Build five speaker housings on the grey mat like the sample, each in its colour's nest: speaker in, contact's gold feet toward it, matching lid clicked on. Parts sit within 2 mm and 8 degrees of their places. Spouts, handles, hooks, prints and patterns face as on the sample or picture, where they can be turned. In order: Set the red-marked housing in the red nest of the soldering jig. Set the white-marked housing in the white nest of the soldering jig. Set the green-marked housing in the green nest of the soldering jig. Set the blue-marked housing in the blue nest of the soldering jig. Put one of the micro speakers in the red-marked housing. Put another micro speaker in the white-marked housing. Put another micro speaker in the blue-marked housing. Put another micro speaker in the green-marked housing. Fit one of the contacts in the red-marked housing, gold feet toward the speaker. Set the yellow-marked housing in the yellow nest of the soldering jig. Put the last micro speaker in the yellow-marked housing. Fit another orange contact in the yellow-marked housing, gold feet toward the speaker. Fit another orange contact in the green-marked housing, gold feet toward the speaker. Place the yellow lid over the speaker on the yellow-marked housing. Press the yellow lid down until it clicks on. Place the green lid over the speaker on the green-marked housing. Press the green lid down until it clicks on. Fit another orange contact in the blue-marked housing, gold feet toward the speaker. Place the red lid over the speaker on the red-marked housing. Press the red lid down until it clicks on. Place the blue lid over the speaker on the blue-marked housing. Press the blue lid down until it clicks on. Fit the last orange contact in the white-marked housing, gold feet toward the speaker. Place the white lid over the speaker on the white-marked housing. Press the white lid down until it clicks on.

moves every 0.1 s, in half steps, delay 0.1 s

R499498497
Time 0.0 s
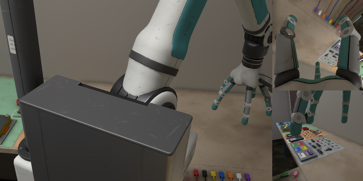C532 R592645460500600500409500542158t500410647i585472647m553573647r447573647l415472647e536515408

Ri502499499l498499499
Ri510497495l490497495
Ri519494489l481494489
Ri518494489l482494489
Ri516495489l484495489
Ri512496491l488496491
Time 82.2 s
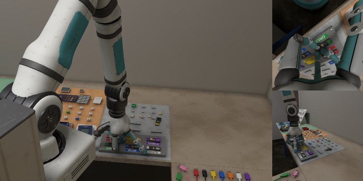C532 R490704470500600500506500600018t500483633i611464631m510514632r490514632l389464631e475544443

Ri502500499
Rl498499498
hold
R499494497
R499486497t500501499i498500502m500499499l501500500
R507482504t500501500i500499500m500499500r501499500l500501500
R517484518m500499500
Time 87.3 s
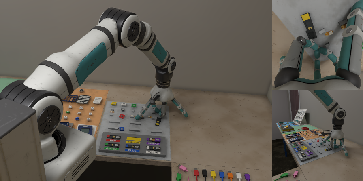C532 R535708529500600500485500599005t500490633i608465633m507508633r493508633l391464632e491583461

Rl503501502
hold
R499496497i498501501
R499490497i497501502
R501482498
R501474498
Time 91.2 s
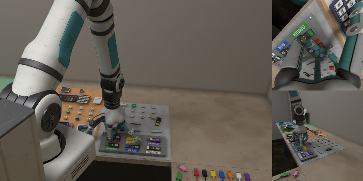C532 R484704483500600500507500600005t500491633i606466634m507509633r493508633l394466635e470547448

hold
Rt500501499m499499499r501500499
Rt500499500m499500500r500499500
Rm500501500r500501500
Rm500501500r499501500
Rt500498500m501501500r499502500
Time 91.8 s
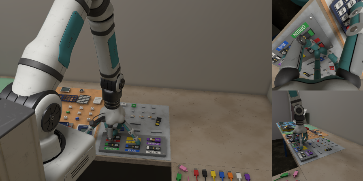C532 R484704482500600500507500600007t500490633i606466634m508510634r493509633l394466635e470547448

Rm501502500r499502500
Rt500495500i501500500m503504500r497504500
Rt500494500i503499498m502504499r497504500l496499497
Ri504498496l495498496
Ri504498496r499502500l495498496
Rl496499497
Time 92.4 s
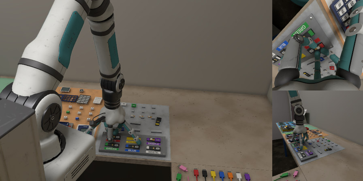C532 R484704482500600500506500600018t500483633i609465632m510514633r490513633l391464632e470547448

hold
Ri501500499l499500499
Ri501500499
hold
Rl497499497
hold
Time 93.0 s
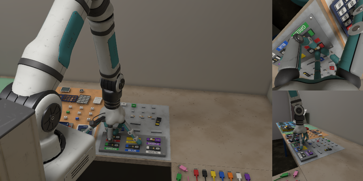C532 R484704482500600500506500600019t500483633i612464629m510514633r490514633l390465632e470547448

R501494498t500497500m502503500r498503500
R501486498
R499476497m501502500l498499498
R499472497
R507472504502500501500
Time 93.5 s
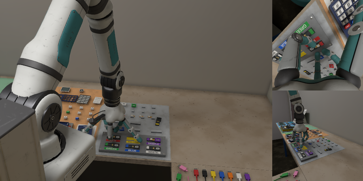C532 R484701482500600500506500600024t500480633i613463629m512516633r488516633l388464630e469545446

R517474518502500504500l500500499
R533482538500500507500
R550492556500500512500
R559498567501500517500l497499497
R562498571501500517500l496499496
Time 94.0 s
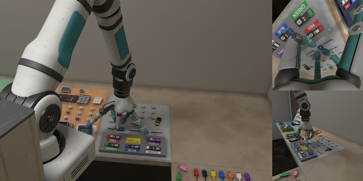C532 R492696492493600500506500600025t500480633i613463629m512516633r488517633l391464632e472545445

R562498571502500516500l496499496
R562498571502500516500l498499498
R554498561501500513500
R538498544502500508500
R521498523502500504500l497499497
